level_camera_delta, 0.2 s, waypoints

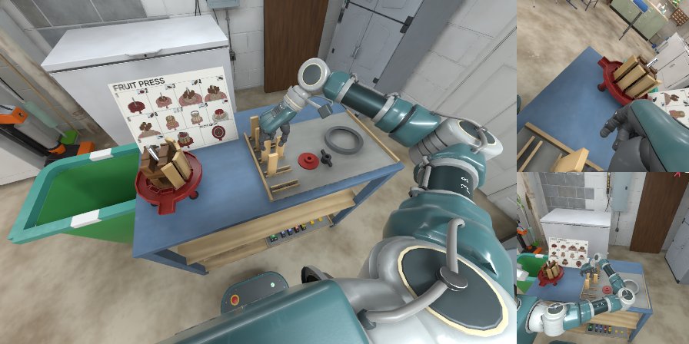R 44 411 391, 0 100 0, -95 0 -31, 27, tips 15 18 124, 15 76 125, 6 43 74, -10 41 65, -21 39 59. Base. Head -18 55. Camera 591, 0 82 57, 100 0 0

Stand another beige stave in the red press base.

R506517500500500499501t500500500i500500500m500500499r500500500l501500500 B500500500 E500500
